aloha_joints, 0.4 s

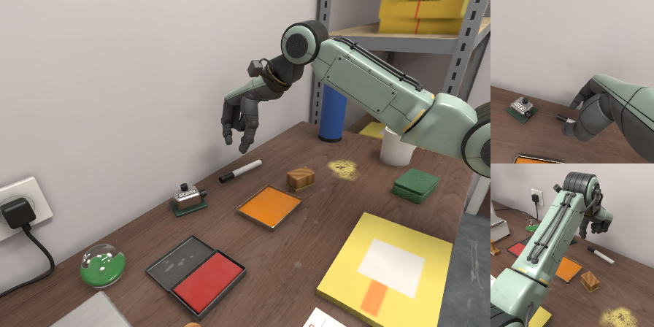R joints -8 54 64 -1 -78 25, 881 149 922, 6 25 -97, 98 -21 1, 20, tips 20 29 148, 20 84 150, 8 52 90, -13 49 79. Torso joints 506. Camera 467 583 1204, 58 -65 -49, -76 -65 -4
[-0.146, 0.939, 1.119, -0.016, -1.359, 0.441, 0.17, 0.020, 0.029, 0.148, 0.020, 0.084, 0.150, 0.008, 0.052, 0.090, -0.013, 0.049, 0.079, 0.506]

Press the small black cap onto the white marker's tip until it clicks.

[-0.145, 0.938, 1.146, -0.013, -1.394, 0.437, 0.17, 0.020, 0.029, 0.148, 0.020, 0.084, 0.150, 0.008, 0.052, 0.090, -0.013, 0.049, 0.080, 0.506]
